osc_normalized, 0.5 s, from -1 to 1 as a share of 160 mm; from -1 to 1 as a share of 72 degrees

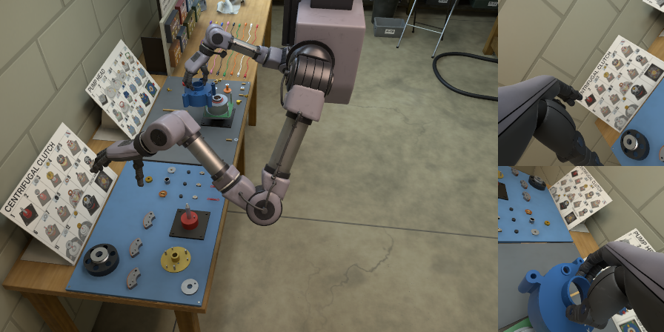R 483 -316 214, 1 0 -100, 76 65 0, 42, tips 14 18 124, 23 74 125, 5 75 125, -12 43 56, -28 40 51. L 522 387 388, 26 20 -94, -95 24 -21, 96, tips 15 12 123, 26 -105 124, 5 -106 125, -16 -106 122, -40 -102 103. Base. Camera 68 1139 1213, 10 -71 -70, -99 -13 0

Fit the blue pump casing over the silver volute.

[-0.355, -0.326, -0.021, 0.000, 0.000, 0.000, 0.45, 0.000, 0.000, 0.000, 0.000, 0.000, 0.000, 0.000, 0.000, 0.000, 0.000, 0.000, 0.000, 0.000, 0.000, 0.000, 0.000, 0.000, 0.000, 0.000, 0.000, 0.000, -1.00, 0.000, 0.000, 0.000, 0.000, 0.000, 0.000, 0.000, 0.000, 0.000, 0.000, 0.000, 0.000, 0.000, 0.000, 0.000, 0.000, 0.000, 0.000]
